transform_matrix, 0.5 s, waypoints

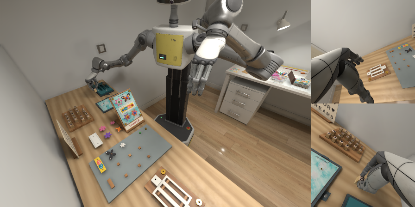R 476 -553 111, 0 0 -100, 95 -31 0, 4, tips 16 36 134, 18 64 135, 7 48 68, -11 46 60. L 593 356 474, 0 0 -100, -100 0 0, 104, tips 9 10 133, 25 -112 135, 7 -113 135, -11 -113 131. Base. Camera 1015 451 712, -65 -43 -63, -52 85 -4
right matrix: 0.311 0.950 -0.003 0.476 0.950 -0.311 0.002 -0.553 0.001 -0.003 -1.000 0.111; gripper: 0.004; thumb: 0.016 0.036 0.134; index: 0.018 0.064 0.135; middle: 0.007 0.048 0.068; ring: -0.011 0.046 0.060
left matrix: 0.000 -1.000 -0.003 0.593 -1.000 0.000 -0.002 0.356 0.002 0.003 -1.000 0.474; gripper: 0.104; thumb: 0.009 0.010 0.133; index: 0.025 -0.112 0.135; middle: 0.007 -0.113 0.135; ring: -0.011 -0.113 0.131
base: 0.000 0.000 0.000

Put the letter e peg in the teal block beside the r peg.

right matrix: 0.311 0.950 -0.008 0.310 0.950 -0.311 0.003 -0.637 0.000 -0.008 -1.000 0.102; gripper: 0.000; thumb: 0.017 0.046 0.131; index: 0.019 0.054 0.132
left matrix: 0.000 -1.000 -0.002 0.592 -1.000 0.000 -0.001 0.356 0.001 0.002 -1.000 0.474
